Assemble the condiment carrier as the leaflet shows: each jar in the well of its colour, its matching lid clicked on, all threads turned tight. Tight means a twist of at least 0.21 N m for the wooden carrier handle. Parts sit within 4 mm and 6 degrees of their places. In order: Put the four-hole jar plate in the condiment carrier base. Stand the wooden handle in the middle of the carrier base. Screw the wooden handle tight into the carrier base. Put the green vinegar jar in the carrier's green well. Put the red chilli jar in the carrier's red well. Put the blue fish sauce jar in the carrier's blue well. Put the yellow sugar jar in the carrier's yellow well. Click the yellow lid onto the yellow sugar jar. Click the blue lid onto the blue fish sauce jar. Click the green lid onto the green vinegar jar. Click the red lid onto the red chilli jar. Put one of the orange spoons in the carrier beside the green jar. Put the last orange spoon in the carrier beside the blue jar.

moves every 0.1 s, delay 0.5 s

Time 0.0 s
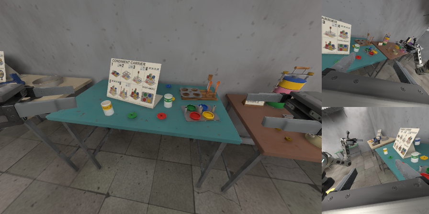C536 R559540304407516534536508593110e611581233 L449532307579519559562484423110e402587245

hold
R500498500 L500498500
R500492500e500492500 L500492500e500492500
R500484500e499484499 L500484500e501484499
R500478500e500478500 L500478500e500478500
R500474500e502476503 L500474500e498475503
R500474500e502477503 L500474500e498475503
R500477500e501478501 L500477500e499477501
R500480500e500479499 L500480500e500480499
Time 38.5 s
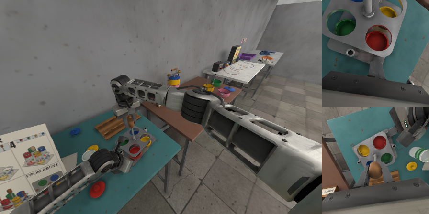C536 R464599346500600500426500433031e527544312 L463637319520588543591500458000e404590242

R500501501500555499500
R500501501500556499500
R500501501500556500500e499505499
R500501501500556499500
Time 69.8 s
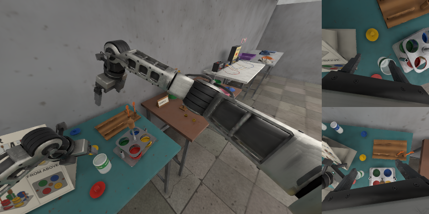C536 R443563354455587520540500592110e529539313 L419612313491593535597499526080e387577234

L509495497500517500500
L511495496500518500500
L512497495500519500500
L512500495500519500500
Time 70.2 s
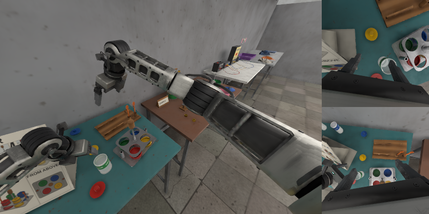C536 R443563354455587520540500592110e529539313 L420611313493593535598500522080e387576234

L511502495500518500500
L511504495500518500500
L509506496499517500500
L507506497499514500500
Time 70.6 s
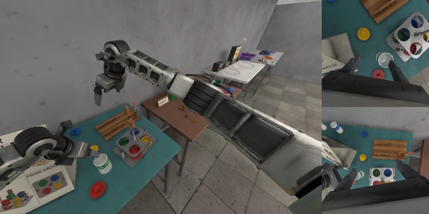C536 R443563354455587520540500592110e529539313 L424609312501593536600500497080e385574233

L505504498500509500500
L503502499500505500500
hold
L500500500
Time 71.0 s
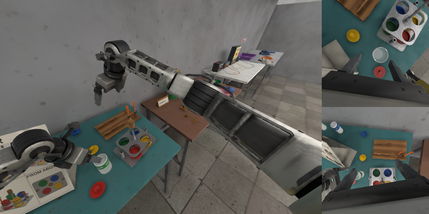C536 R443563354455587520540500592110e529539313 L428610309511593534595500469080e384572231

hold
hold
L504510502
L508520505501499500500
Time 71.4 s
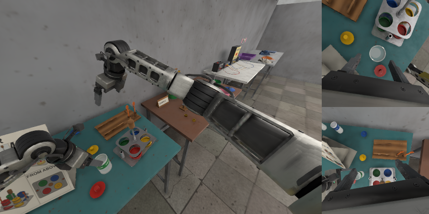C536 R443563354455587520540500592110e529539313 L430612309515594532591500458080e383572231

L508525507
L506525508
L503521508
L502516506
L501509503
L501503500
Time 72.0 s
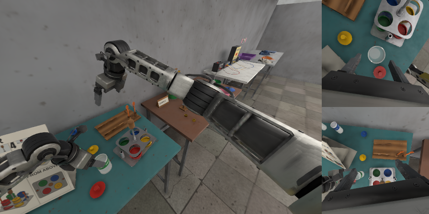C536 R443563354455587520540500592110e529539313 L432616310515594532591500458080e385574232

hold
L500500500500500500471
hold
hold
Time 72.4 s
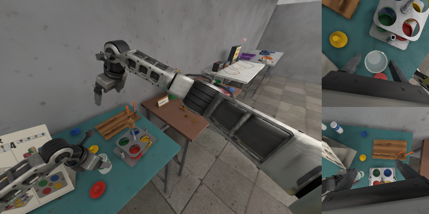C536 R443563354455587520540500592110e529539313 L434625313515593533591500459080e388578233

hold
hold
hold
R511499501500500501496 L501489501500501500500
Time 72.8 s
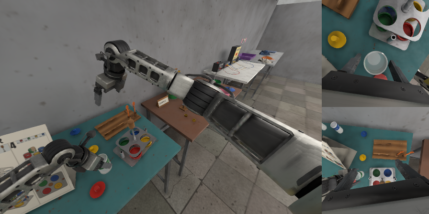C536 R443563354455587520540500592110e529539313 L434626313515593533591500459078e389579233

R524498502 L502478503500502500500
R538497504500501500496 L505468509500503500500
R544497504500501500496 L509463516500505500500
R548497505499501500496e541511505 L513465524500505500500
R550497505499501500496e542511502 L516470531500505500500
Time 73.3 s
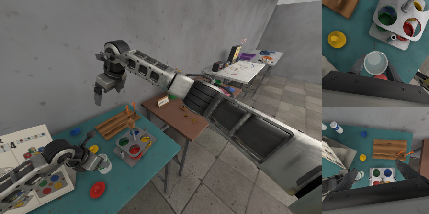C536 R443563354455587520540500592110e529539313 L434626313515593532591500458055e389579233

R550497505500501500496e542508500 L519480536500505500500
R550496505500500500496e542507497 L521490539501505500500
R550497505499500500496 L520502537501505500500
R550497505499501500496 L518510534501505500500
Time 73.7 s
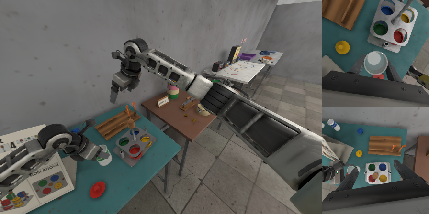C536 R460561355454586521541500591100e543542317 L437612318517593532588500453055e389576240

R549496505499501501496 L513513526500504500500
R550496505500501500496 L509511517
R550497505500501500496 L504507508501501500500
R549496504500501500496
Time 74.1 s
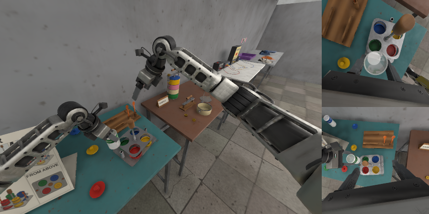C536 R482559357454586521542500591092e561545316 L445604333519593531585500447055e397575256

R547496504499501500496
R544497504
R535498504
R524498503
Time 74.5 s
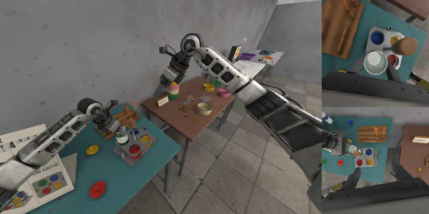C536 R503558359454586522544501590084e578547313 L450609343520593529582500443055e405574265

R512499501
hold
hold
hold
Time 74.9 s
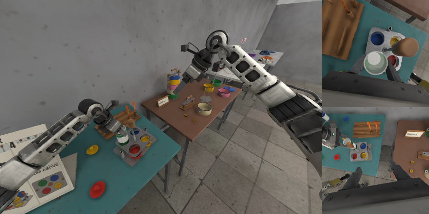C536 R523556361454586522545502589080e591546307 L450609343521593530582500443055e405575265

hold
hold
hold
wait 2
L500506500499500500500
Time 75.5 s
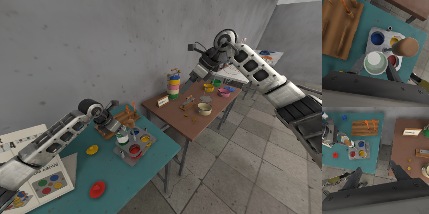C536 R528556362454586521545502589080e595546304 L450609343521593530582500443055e405575265

L499513500
L500517500
L500518500
L500520500
L500521500
L500519500
L500515499
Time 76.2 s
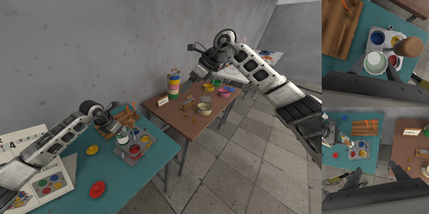C536 R528556362454586521545502589080e595546304 L450612343521593529582500443055e405575265

L500508500
hold
hold
R500500500 L500501500499500500512
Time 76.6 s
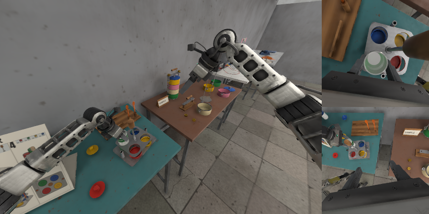C536 R528556362454586521545502589080e595546304 L450621343521593529582500443055e406578264

hold
L500500500500500500500
hold
L500498500
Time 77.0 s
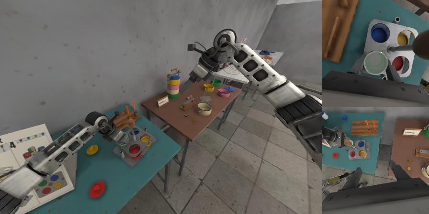C536 R528556362454586521545502589080e595546305 L450625343520593529582500443055e407579263

L500488500
L499476500
L495464498
L490458494
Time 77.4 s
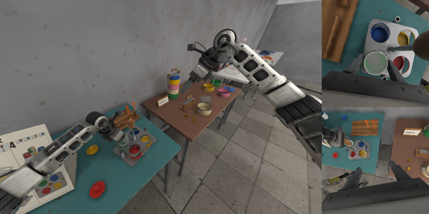C536 R528556362454586521545502589080e595546304 L450625343520594529582500443067e407579263

L479459489
L470465484500501500513e479489488
L465469482
L464471481
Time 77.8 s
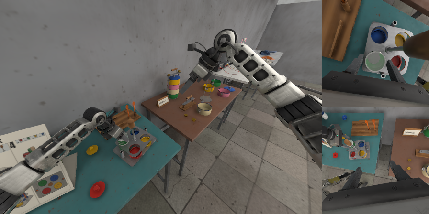C536 R528556362454586521545502589080e595546304 L450618343520594529582500443067e406577264

L463470481
L463470481
L466471482499501500500
L469472484
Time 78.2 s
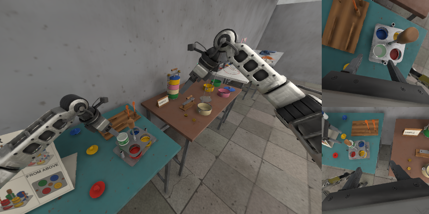C536 R528556362454586521545502589080e595546304 L440601338521593529582500442080e398572262

L476477488
L484484491
L492492496
L497497499
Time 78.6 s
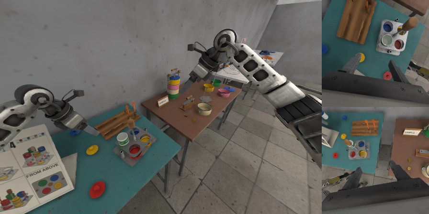C536 R528556362454586521545502589080e595546304 L424588330521593529581500442080e388566253

hold
hold
B500500498
B500500492
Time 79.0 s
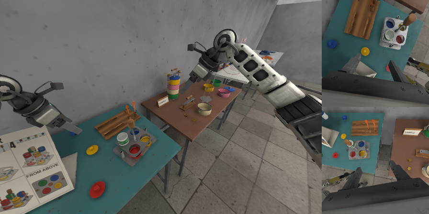C536 R528556362454586521545502589080e595546304 L415579325521594528581500441080e383560248

B500500483
B500500474
R501500500 L501500501 B500500465
R501500500500501501500 B500500456
B500500448
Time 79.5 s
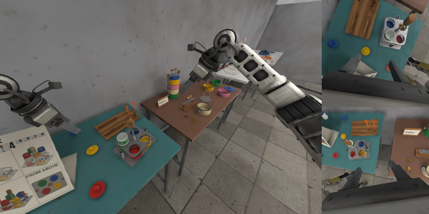C536 R528556362454586521545502589080e595546305 L414579325521594528581500441080e383560248

R501500500500500500500 B500500442
R501500499 L501500500500501500500 B500500436
B500500430
B500500425
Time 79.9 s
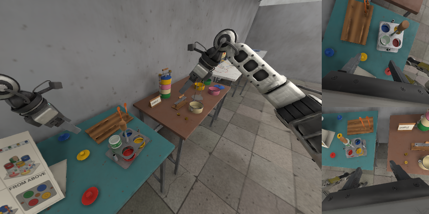C536 R528556362454586521545502589080e594546306 L415579325521594528581500441080e382560246

B500500422
B500500420
R500500500 B500500419
B500500418
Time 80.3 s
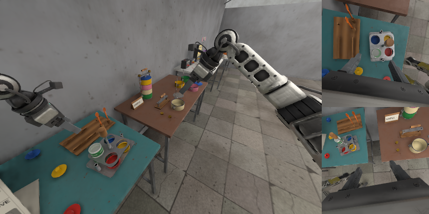C536 R528556361454586522545502589080e593546307 L415579325521594528580499441080e382560245

B500500418
B500500420
B500500423
B500500427
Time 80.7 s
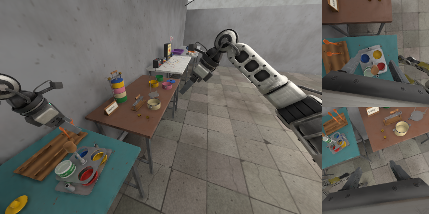C536 R528556361454586522545502589080e593546307 L415579325521594528580499441080e382560245

B500500431
B500500437
B500500443
B500500450
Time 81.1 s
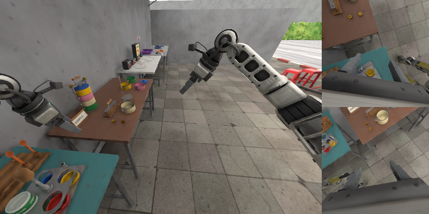C536 R528556361453586522545502589080e593546307 L415579325521594528580499441080e382560245

R499500500 L499500500 B500500458
B500500467
B500500475
R499500500 L499500499 B500500484
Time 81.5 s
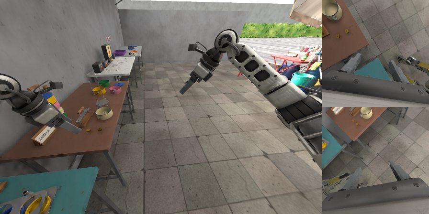C536 R528556361453586522545502589080e594546306 L415579325521594528580499441080e382560246

R498500500 L499500499501499500500 B500500493
B497500499
L499500500500500500500 B490500501
B481500500
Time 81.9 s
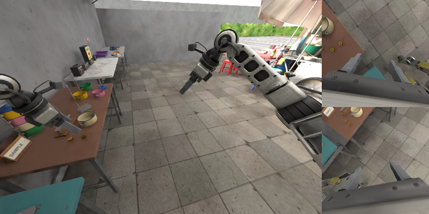C536 R528556361453586522545502589080e595546305 L415579325521594528580500441080e382560247

B472500500
R501499499 B465500500
B458500500
B452500500
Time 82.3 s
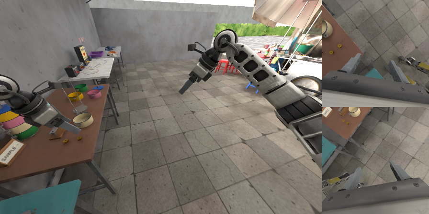C536 R528556361454586521545502589080e595546304 L414579325521594529581500441080e383560248

L501499499 B446500500
B442500500
B437500500
B433500500
